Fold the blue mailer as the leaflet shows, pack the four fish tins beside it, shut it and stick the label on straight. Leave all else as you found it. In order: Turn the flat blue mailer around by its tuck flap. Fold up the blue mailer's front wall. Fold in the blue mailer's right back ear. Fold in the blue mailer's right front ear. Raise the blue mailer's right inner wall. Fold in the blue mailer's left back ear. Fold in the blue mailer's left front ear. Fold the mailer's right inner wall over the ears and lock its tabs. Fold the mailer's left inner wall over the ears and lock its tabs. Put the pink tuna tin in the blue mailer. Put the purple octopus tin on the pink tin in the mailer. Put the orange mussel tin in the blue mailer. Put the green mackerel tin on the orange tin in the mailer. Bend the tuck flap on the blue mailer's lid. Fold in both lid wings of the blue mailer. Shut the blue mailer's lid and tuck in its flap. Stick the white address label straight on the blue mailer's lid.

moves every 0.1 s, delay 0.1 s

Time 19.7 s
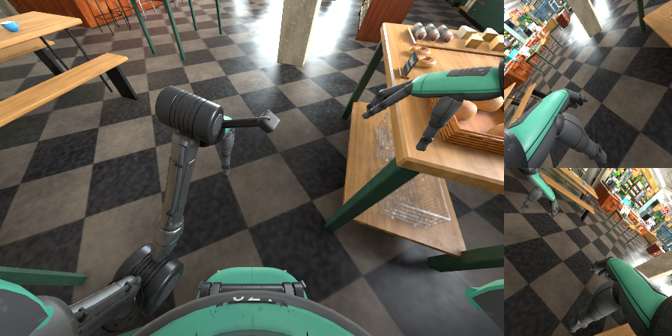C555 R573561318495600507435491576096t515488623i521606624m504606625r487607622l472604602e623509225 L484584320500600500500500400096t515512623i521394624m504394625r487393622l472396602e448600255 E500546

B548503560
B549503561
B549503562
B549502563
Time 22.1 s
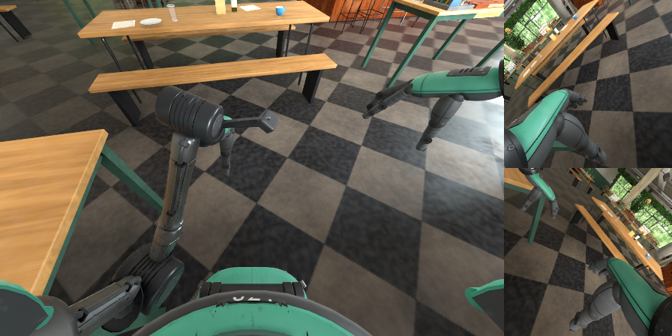C555 R573561318495600507435491576096t515488623i521606624m504606625r487607622l472604602e624509223 L484584320500600500500500400096t515512623i521394624m504394625r487393622l472396602e449600255 E500546

B527501534
B524501531
B522501527
B519500524
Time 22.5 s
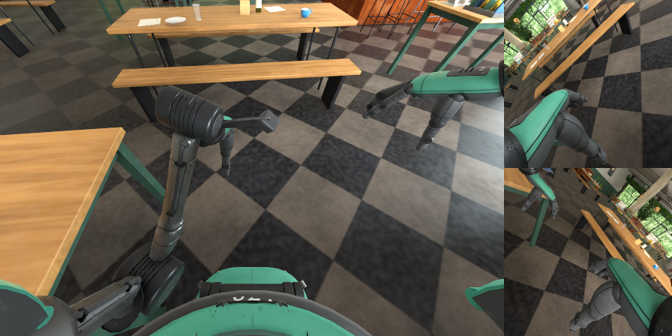C555 R573561318495600507435491576096t515488623i521606624m504606625r487607622l472604602e624509222 L484584319500600499500499400096t515512623i521394624m504394625r487393622l472396602e449600254 E500546

B516500520
B513500517
B511501513
B508500510
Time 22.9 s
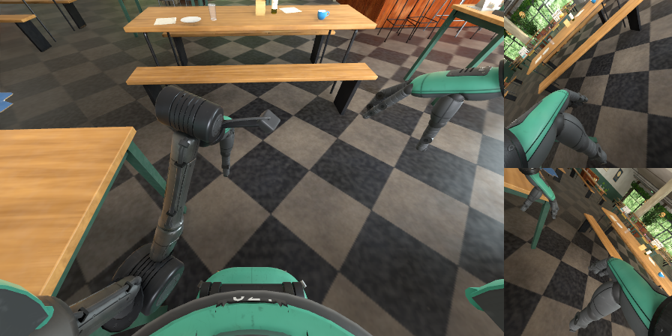C555 R573561318495600507435491576096t515488623i521606624m504606625r487607622l472604602e624509220 L484584319500600499500499400096t515512623i521394624m504394625r487393622l472396602e449600254 E500546

B505500506
hold
B502500500
B504500500
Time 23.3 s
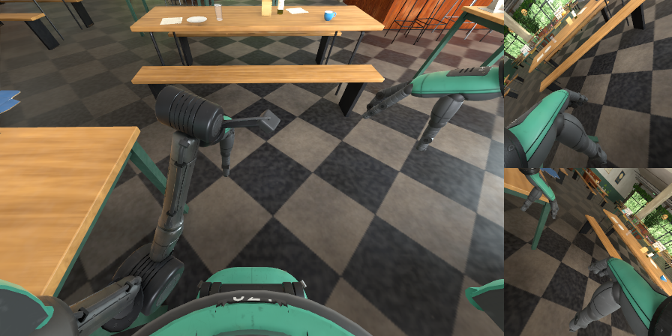C555 R573561318495600507435491576096t515488623i521606624m504606625r487607622l472604602e624509220 L484584319500600499500499400096t515512623i521394624m504394625r487393622l472396602e449600254 E500546

B507500500
B510500500
B513500500
B515500500
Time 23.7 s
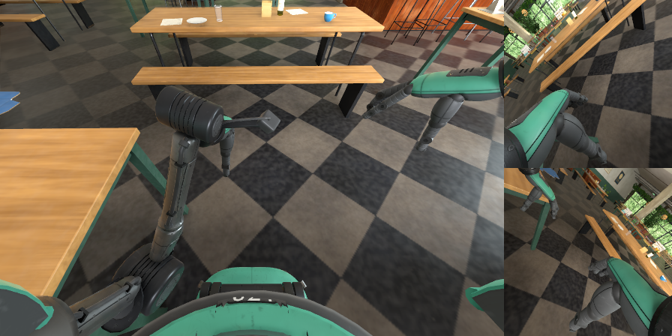C555 R573560318495600507435491576096t515488623i521606624m504606625r487607622l472604602e624509221 L484584320500600500500500400096t515512623i521394624m504394625r487393622l472396602e449600255 E500546

B518500500
B521500500
B524500500
B527500500
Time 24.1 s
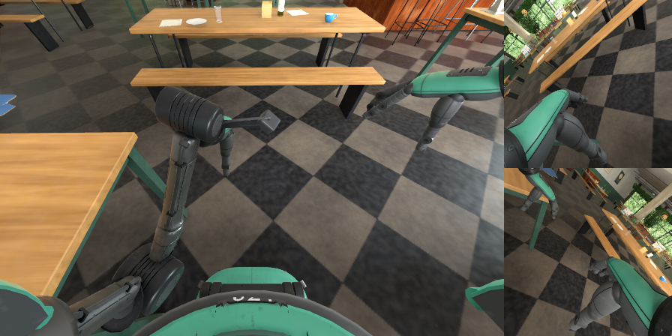C555 R573560318495600507435491576096t515488623i521606624m504606625r487607622l472604602e624509222 L484584320500600500500500400096t515512623i521394624m504394625r487393622l472396602e449600256 E500546

B529500500
B531500500
B533500500
B536500500
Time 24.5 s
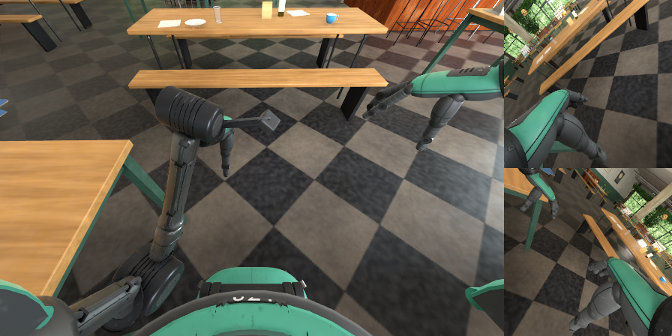C555 R573560318495600507435491576096t515488623i521606624m504606625r487607622l472604602e624509222 L484584320500600500500500400096t515512623i521394624m504394625r487393622l472396602e449600256 E500546

B538500500
B540500500
B542500500
B544500500
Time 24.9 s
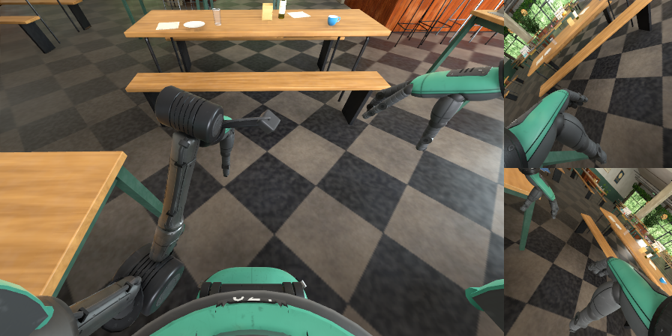C555 R573560318495600507435491576096t515488623i521606624m504606625r487607622l472604602e624509220 L484584320500600500500500400096t515512623i521394624m504394625r487393622l472396602e449600254 E500546

B545500500
B546500500
B547500500
B549500500
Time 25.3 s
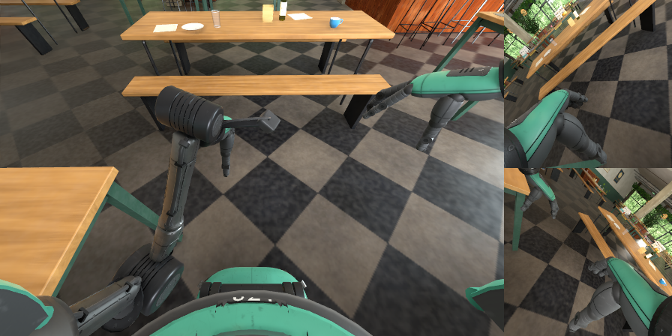C555 R573560318495600507435491576096t515488623i521606624m504606625r487607622l472604602e624509223 L484584320500600500500500400096t515512623i521394624m504394625r487393622l472396602e449600256 E500546

B549500500
B550500500
B550500500
B551500500
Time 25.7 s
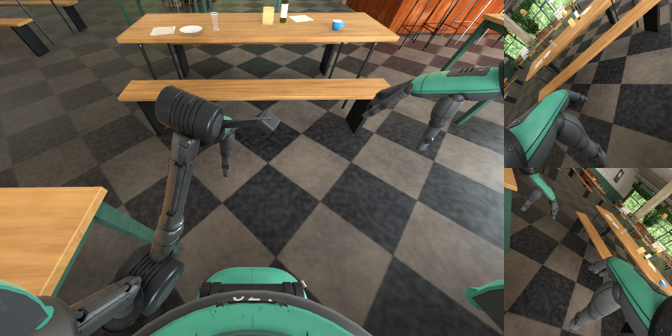C555 R573560318495600507435491576096t515488623i521606624m504606625r487607622l472604602e624509223 L484584320500600500500500400096t515512623i521394624m504394625r487393622l472396602e449600257 E500546

B551500500
B552500500
B551500500
B551500500
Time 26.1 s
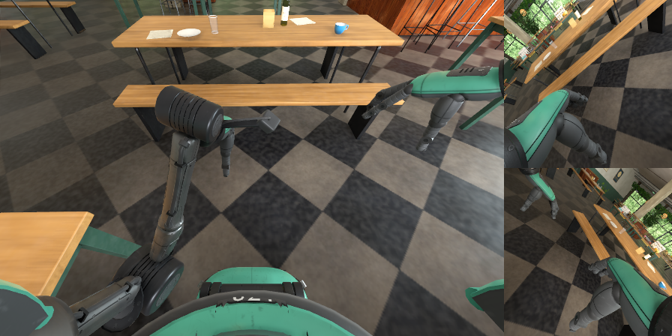C555 R573560318495600507435491576096t515488623i521606624m504606625r487607622l472604602e624509223 L484584320500600500500500400096t515512623i521394624m504394625r487393622l472396602e449600257 E500546

B550500500
B549500500
B548500500
B548500500
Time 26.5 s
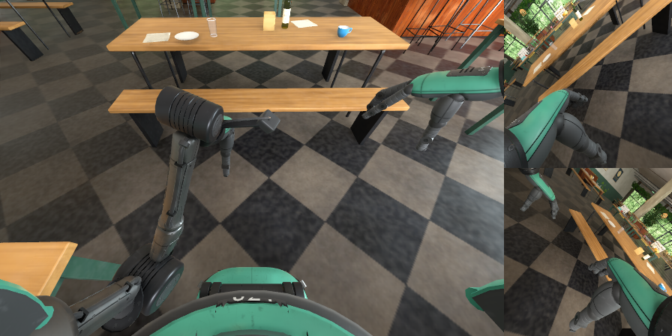C555 R573561318495600507435491576096t515488623i521606624m504606625r487607622l472604602e624509222 L484584319500600500500500400096t515512623i521394624m504394625r487393622l472396602e449600256 E500546

B547500500
B545500500
B543500500
B542500500
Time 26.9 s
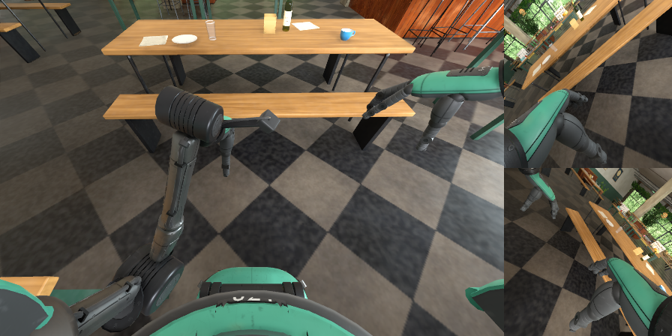C555 R573561318495600507435491576096t515488623i521606624m504606625r487607622l472604602e624509222 L484584319500600499500499400096t515512623i521394624m504394625r487393622l472396602e449600256 E500546

B540500500
B538500500
B536500500
B534500500
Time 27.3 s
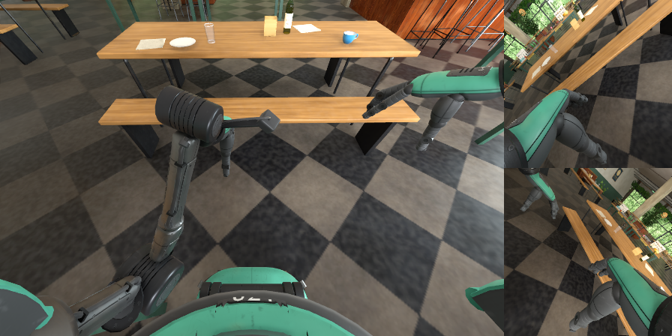C555 R573561318495600507435491576096t515488623i521606624m504606625r487607622l472604602e624509222 L484584319500600499500499400096t515512623i521394624m504394625r487393622l472396602e449600255 E500546

B532500500
B529500500
B527500500
B524500500
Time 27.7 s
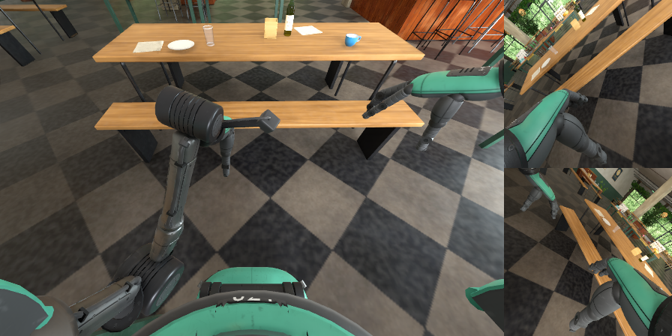C555 R573561318495600507435491576096t515488623i521606624m504606625r487607622l472604602e624509221 L484584319500600499500499400096t515512623i521394624m504394625r487393622l472396602e449600255 E500546

B522500500
B519500500
B516500500
B513500500
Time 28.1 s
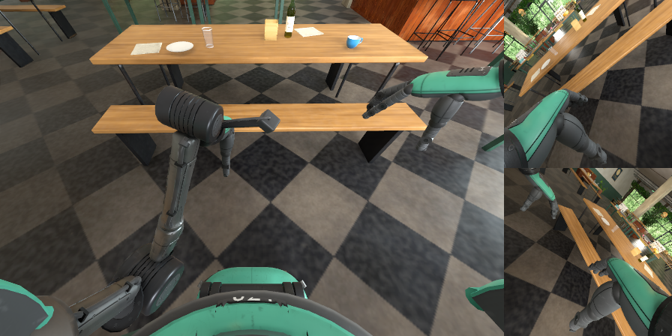C555 R573561318495600507435491576096t515488623i521606624m504606625r487607622l472604602e624509221 L484584319500600499500499400096t515512623i521394624m504394625r487393622l472396602e449600254 E500546

B511500500
B508500500
B505500500
B502500501
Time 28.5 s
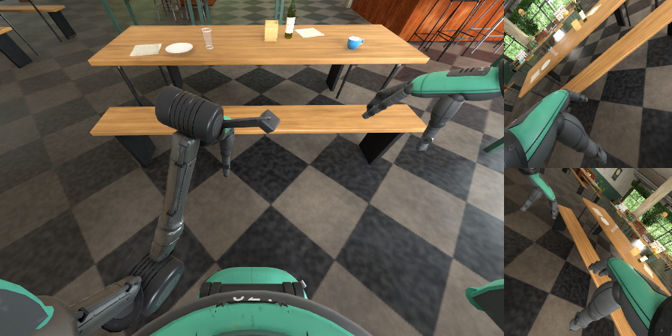C555 R573561318495600507435491576096t515488623i521606624m504606625r487607622l472604602e624509220 L484584319500600499500499400096t515512623i521394624m504394625r487393622l472396602e449600254 E500546

B502500503
B504500506
B507500509
B510501513
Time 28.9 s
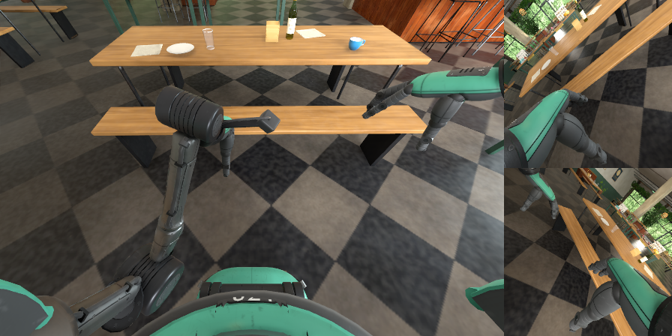C555 R573560318495600507435491576096t515488623i521606624m504606625r487607622l472604602e624509222 L484584320500600500500500400096t515512623i521394624m504394625r487393622l472396602e449600255 E500546

B513501518
B517501522
B519501525
B522501528
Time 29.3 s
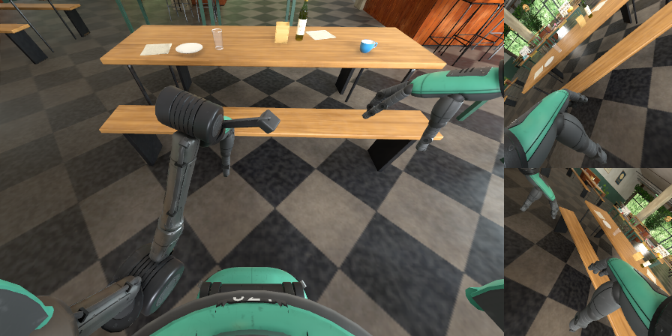C555 R573560318495600507435491576096t515488623i521606624m504606625r487607622l472604602e624509223 L484584320500600500500500400096t515512623i521394624m504394625r487393622l472396602e449600255 E500546

B524501532
B527501536
B530502539
B533502542
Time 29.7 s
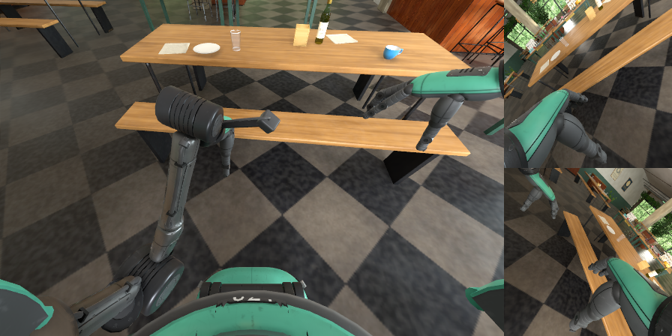C555 R573560318495600507435491576096t515488623i521606624m504606625r487607622l472604602e623509224 L484584320500600500500500400096t515512623i521394624m504394625r487393622l472396602e448600255 E500546

B535502545
B536502548
B538503551
B540503553
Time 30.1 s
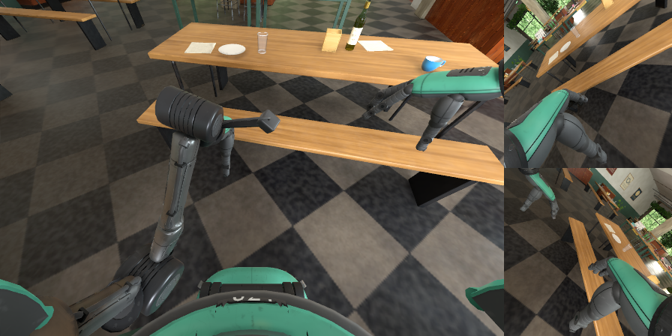C555 R573561318494600507435491576096t515488623i521606624m504606625r487607622l472604602e623509224 L484584320500600500500500400096t515512623i521394624m504394625r487393622l472396602e448600255 E500546

B543503555
B544503557
B546504560
B546504561
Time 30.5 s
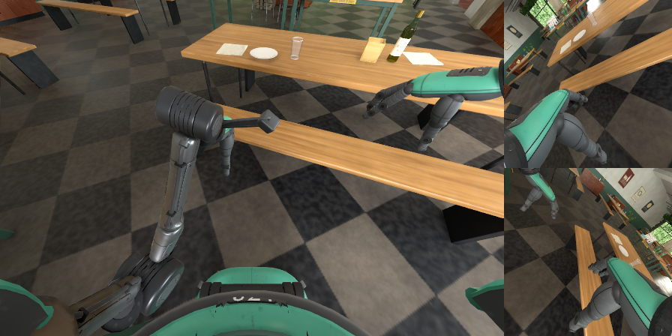C555 R573561318494600507435491576096t515488623i521606624m504606625r487607622l472604602e623509225 L484584319500600500500500400096t515512623i521394624m504394625r487393622l472396602e448600255 E500546

B548504563
B548504564
B550504565
B550504565
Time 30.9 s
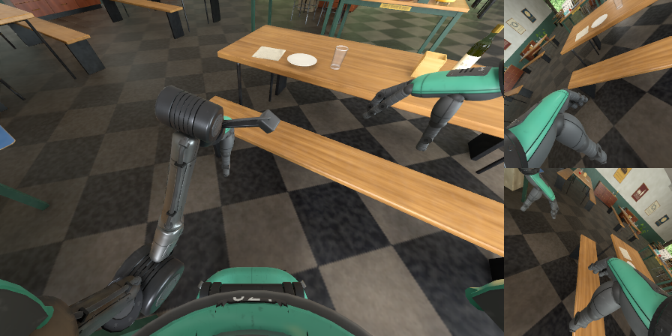C555 R573560318495600507435491576096t515488623i521606624m504606625r487607622l472604602e624509220 L484584320500600500500500400096t515512623i521394624m504394625r487393622l472396602e449600254 E500546

B551504566
B551504567
B551504567
B551504567
